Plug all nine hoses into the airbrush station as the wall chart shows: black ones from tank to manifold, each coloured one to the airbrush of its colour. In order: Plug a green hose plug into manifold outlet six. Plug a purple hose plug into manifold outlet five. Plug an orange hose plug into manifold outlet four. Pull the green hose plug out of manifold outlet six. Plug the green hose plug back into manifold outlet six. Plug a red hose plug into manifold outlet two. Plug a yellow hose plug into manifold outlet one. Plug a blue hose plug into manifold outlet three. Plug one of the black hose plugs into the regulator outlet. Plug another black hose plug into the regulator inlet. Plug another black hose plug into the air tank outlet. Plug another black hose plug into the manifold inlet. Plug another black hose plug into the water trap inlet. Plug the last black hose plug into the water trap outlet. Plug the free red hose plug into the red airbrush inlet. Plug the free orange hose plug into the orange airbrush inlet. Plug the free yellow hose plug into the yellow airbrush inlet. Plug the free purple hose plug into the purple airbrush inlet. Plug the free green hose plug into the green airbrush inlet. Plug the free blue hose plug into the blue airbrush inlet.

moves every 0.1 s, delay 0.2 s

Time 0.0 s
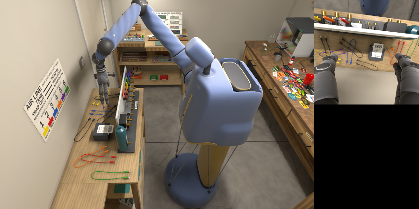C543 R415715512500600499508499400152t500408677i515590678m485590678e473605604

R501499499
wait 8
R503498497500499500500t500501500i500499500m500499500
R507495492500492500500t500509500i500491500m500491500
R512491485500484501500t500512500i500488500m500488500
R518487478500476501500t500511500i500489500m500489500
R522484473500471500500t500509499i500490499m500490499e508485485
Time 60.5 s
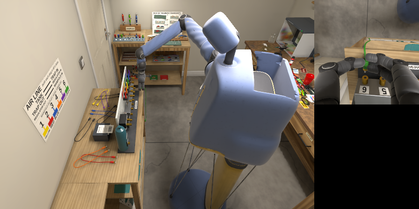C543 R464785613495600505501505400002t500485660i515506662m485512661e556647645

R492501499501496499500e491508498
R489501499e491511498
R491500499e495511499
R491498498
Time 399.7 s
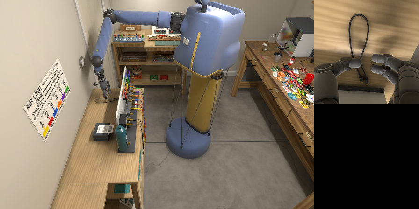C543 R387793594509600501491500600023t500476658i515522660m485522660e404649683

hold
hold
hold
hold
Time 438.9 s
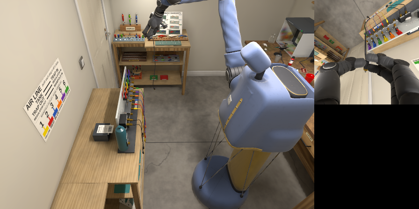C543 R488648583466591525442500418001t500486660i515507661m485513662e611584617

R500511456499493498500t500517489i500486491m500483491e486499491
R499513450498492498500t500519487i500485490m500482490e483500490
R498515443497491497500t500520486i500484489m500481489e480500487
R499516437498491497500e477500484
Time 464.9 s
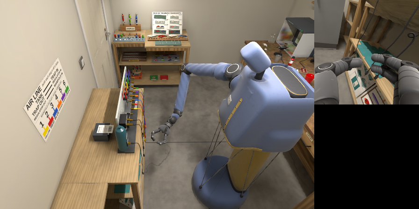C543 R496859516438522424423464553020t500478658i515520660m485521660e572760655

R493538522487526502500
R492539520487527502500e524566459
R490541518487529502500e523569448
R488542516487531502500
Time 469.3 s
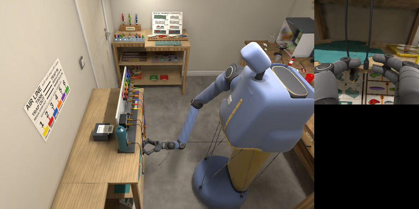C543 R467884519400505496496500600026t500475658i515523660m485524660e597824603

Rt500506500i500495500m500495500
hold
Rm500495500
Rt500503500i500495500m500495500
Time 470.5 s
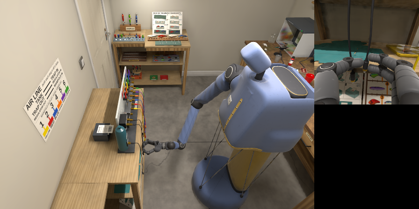C543 R467884519400505496496500600010t500481659i515511660m485515661e597824603

Rt500503499i500499499m500497499
Rt500505498i500498498m500496498
hold
hold
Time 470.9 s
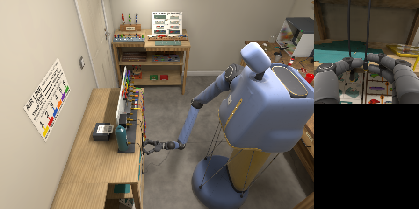C543 R467884519400505496496500600009t500481659i515509661m485515660e597824603

hold
hold
hold
hold
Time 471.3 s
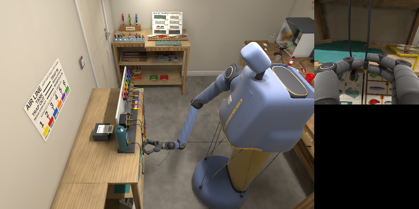C543 R467884519400505496496500600008t500482659i515510660m485514660e597824603

hold
hold
hold
hold
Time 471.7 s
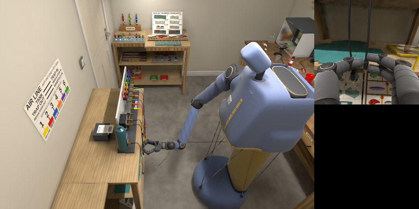C543 R467884519400505496496500600008t500482659i515510660m485514660e597824603

hold
R510493500500501500500t500506498i500496498m500496499
R521487500500500500500t500511494i500492495m500491496
R530480501504493500500t500517490i500487492m500486493
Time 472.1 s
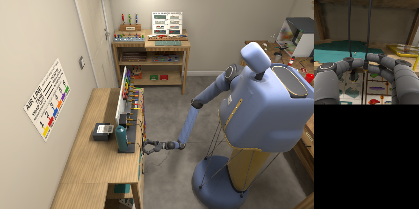C543 R467884519400505497497499600007t500482659i515510660m485514660e597824603

R533474503509484500500t500518489i500485491m500484492
R530472504513478500500t500518489m500485492
R524472504515475501500
R520471504516473501500i500485491
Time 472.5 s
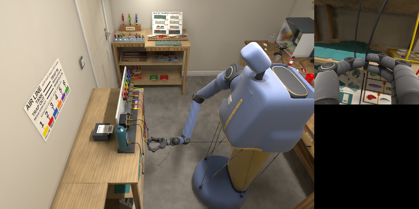C543 R480875520402507484483491598005t500484658i515509660m485513660e601818617

R519469505518472501500m500485492
R517466506519471501500e484427561
R515465506519471502500e483425554
R513465506518471502500
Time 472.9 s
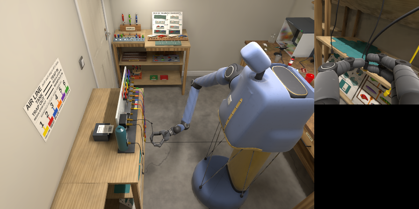C543 R488863521413514452450468581004t500484658i515509660m485513660e597796643

R512464506518472501500
R510463506518473501500
R508463505518474502500
R507463505518475502500
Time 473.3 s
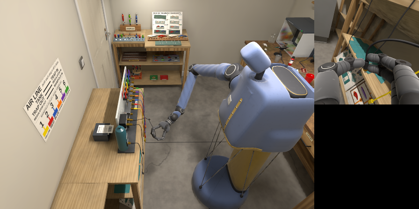C543 R494849523435527429428449546004t500484658i515509660m485513660e592768662

R506463505517475502500e488448515
R505462504517476502500e486453510
R503461504518476502500e484458506
R503461504518477503500e481463501
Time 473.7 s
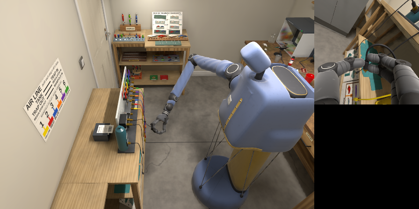C543 R498835525459543419421439507004t500484658i515509660m485513660e588746671

R501461503518477503500e476463498
R500462503519477503500
R498462503520478504500
R496461503521478504500
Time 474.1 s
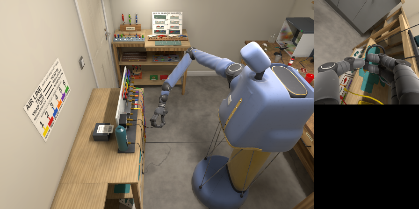C543 R500820526481561423429437467004t500484658i515509660m485513660e581730672

R495459502522478504500
R493459502523478505500
R490459502525478506500e446455467
R487459502526478506500e444450460
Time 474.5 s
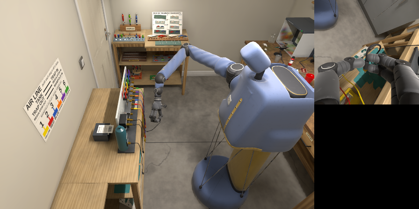C543 R499805528496580440450447432004t500484658i515509660m485513660e568716666

R481459501528479506500e440446449
R474463501530480507500
R467475500529483506500
R463489498527486505500
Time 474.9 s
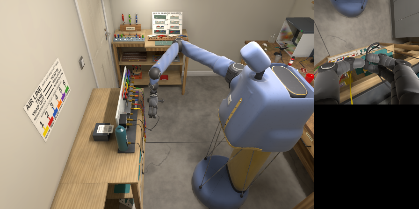C543 R493790530500596471479472406004t500484658i515509660m485513660e547697651

R461498497523489504500e455466434
R461501498517493503500e467462442
R465500499510496502500e480463456
R474499500e490471471
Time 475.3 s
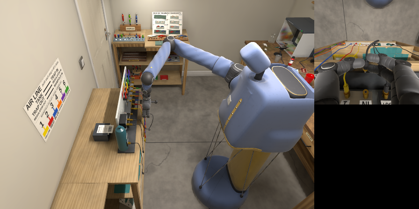C543 R477787530495600503499503400004t500484658i515509660m485513660e527681625

R483497500e496482484
Re498494493
hold
hold
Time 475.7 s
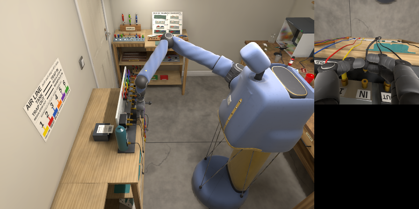C543 R467787530494599509501509400004t500484658i515509660m485513660e522669611

hold
hold
hold
R501498499
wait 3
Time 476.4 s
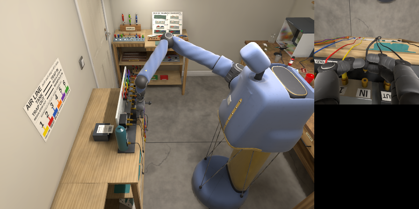C543 R467787530494599509501509400004t500484658i515509660m485513660e522668611

hold
R495499500500498502500e500493496
R489499500500497504500e501485494
R487499500500497503500e500489494
R488498499e498498495
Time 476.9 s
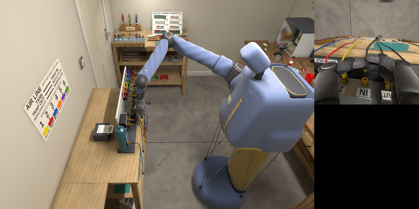C543 R465787530492599509502509400004t500484658i515509660m485513660e523667611

R491499499e498503498
R493499499e498503498
R496499500497500501500
R498498499494500501500
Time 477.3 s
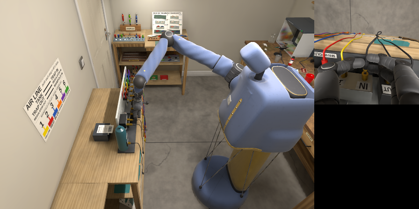C543 R460787530490599508504509400004t500484658i515509660m485513660e522663608

R499499500493500500500
R499499500493500500500
hold
hold
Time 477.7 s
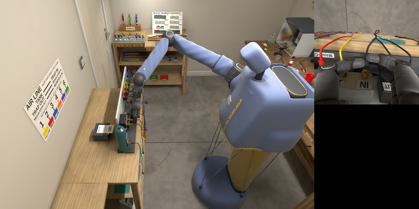C543 R459787530490600501504501400004t500484658i515509660m485513660e524665613

hold
hold
hold
hold
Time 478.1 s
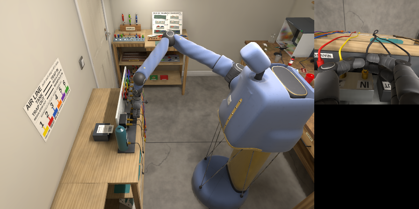C543 R459787530490599498504499400004t500484658i515509660m485513660e525667615

hold
hold
hold
R497499499
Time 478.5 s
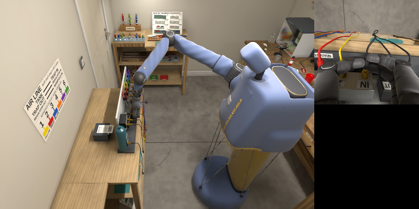C543 R459787530490599498505499400004t500484658i515509660m485513660e525667616

R495498500
R494498500502501500500
R493499499505501500500
R494499499507500500500
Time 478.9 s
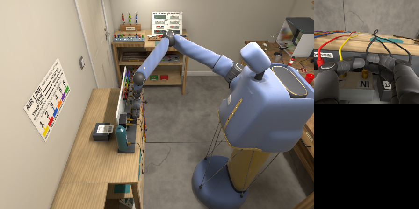C543 R459787530490600498504499400004t500484658i515509660m485513660e525667615

R495498499507500500500
R497498499501500500500
R498498500496500500500
hold
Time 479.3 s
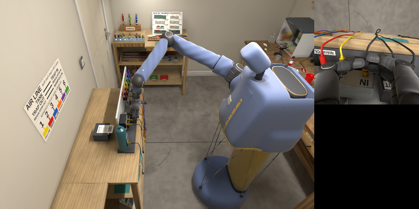C543 R458787530490599507504507400004t500484658i515509660m485513660e522665609

hold
hold
hold
R497499499
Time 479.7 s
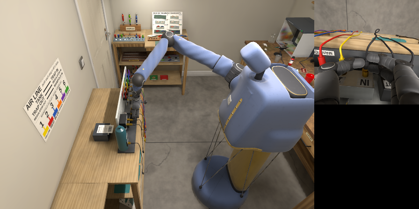C543 R457787530490599503505503400004t500484658i515509660m485513660e523666612

hold
hold
hold
hold
